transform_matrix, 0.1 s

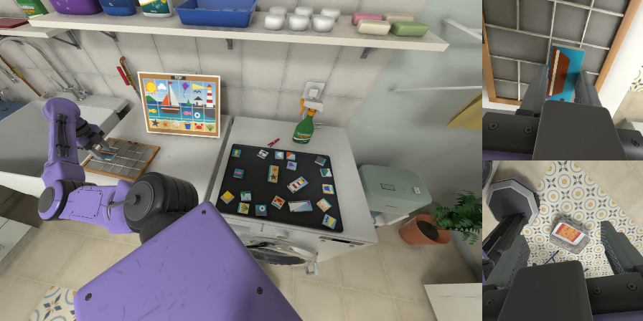R 258 -561 464, 0 0 -100, 0 -100 0, 94. L -55 784 60, 1 -1 -100, -79 -61 0, 37. Base. Head 50 52. Camera 98 58 609, 39 47 -79, 77 -64 0
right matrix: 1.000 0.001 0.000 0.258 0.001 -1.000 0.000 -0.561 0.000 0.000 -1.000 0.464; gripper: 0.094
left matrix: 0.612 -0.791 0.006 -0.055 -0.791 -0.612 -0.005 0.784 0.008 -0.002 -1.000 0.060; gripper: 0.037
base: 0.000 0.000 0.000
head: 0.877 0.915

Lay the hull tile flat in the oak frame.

right matrix: 1.000 0.001 0.000 0.258 0.001 -1.000 -0.001 -0.561 0.000 0.001 -1.000 0.464
left matrix: 0.609 -0.793 0.003 -0.056 -0.793 -0.609 -0.002 0.785 0.003 -0.001 -1.000 0.060; gripper: 0.000
head: 0.875 0.915
